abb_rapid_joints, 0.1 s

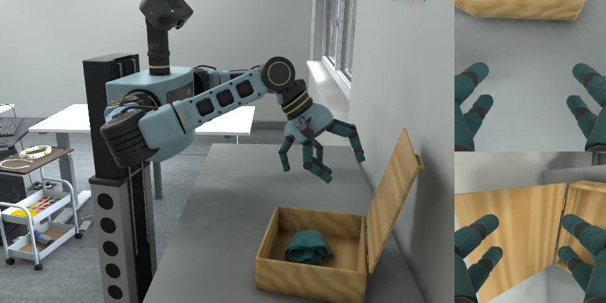R joints 100 64 -77 95 -101 76 25, 608 -333 319, 63 5 -78, -77 -8 -63, 59, tips 19 -37 131, 19 38 131, -19 38 131, -19 -38 131. L joints 91 40 -88 110 -94 70 -104, 478 39 167, 21 -33 -92, -98 -12 -18, 79, tips 19 48 131, 19 -48 131, -19 -48 131, -19 48 131. Torso joints 664. Base. Camera 651 -1210 639, -29 90 -32, 95 30 -1
T_ROB_R: MoveAbsJ [99.5,64.1,-77.3,94.5,-101.1,75.6,25.4], vmax, fine, tool0;
T_ROB_R: g_MoveTo 59.2;
T_ROB_R: Set_thumb [19.0,-37.5,131.1];
T_ROB_R: Set_index [18.6,37.9,131.1];
T_ROB_R: Set_middle [-18.6,37.8,130.6];
T_ROB_R: Set_ring [-18.6,-37.9,131.0];
T_ROB_L: MoveAbsJ [91.1,39.7,-87.9,109.9,-93.8,69.6,-103.9], vmax, fine, tool0;
T_ROB_L: g_MoveTo 79.5;
T_ROB_L: Set_thumb [18.6,48.1,131.2];
T_ROB_L: Set_index [18.6,-47.6,131.3];
T_ROB_L: Set_middle [-18.6,-48.0,131.0];
T_ROB_L: Set_ring [-18.6,47.8,130.9];
Set_torso [663.6];
Set_base [0.0,0.0,0.0];

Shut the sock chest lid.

T_ROB_R: MoveAbsJ [99.3,50.8,-77.8,76.3,-105.0,71.4,23.3], vmax, fine, tool0;
T_ROB_R: g_MoveTo 59.6;
T_ROB_R: Set_thumb [19.0,-37.6,131.1];
T_ROB_R: Set_index [18.6,38.4,131.1];
T_ROB_R: Set_middle [-18.6,38.0,130.6];
T_ROB_R: Set_ring [-18.6,-38.2,131.0];
T_ROB_L: MoveAbsJ [91.1,39.6,-87.9,109.7,-93.6,69.7,-104.1], vmax, fine, tool0;
T_ROB_L: g_MoveTo 79.6;
T_ROB_L: Set_thumb [18.6,47.5,131.2];
T_ROB_L: Set_index [18.6,-47.7,131.4];
T_ROB_L: Set_middle [-18.6,-47.6,131.1];
T_ROB_L: Set_ring [-18.6,47.4,131.0];
Set_base [0.0,-0.1,0.0];
